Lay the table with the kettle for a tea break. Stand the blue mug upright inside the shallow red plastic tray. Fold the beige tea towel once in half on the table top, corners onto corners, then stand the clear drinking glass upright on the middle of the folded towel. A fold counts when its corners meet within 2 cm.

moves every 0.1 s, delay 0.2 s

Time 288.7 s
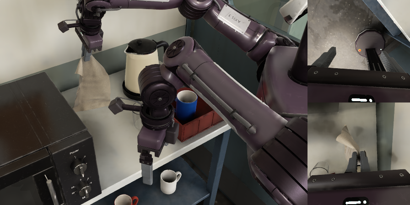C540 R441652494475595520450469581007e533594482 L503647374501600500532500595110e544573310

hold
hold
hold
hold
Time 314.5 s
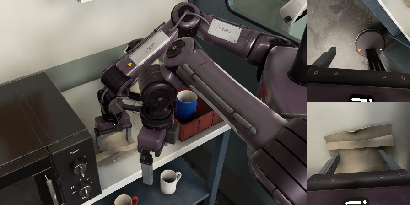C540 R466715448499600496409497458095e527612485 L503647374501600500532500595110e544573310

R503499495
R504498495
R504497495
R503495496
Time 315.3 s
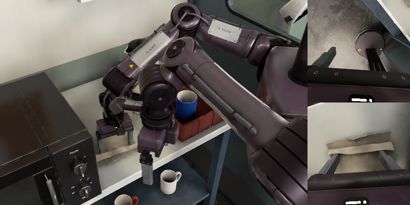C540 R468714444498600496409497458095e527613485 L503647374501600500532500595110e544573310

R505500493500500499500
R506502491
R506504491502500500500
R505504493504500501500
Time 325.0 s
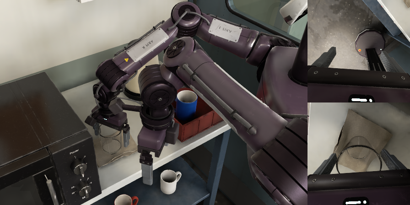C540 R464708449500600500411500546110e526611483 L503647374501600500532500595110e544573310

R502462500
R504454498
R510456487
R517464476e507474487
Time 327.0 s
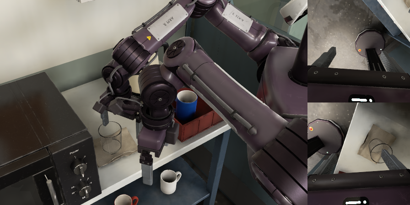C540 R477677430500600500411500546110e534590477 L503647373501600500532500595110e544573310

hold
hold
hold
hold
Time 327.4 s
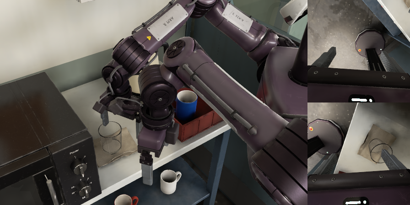C540 R477677430500600500411500546110e534590477 L503647373501600500532500595110e544573310

done
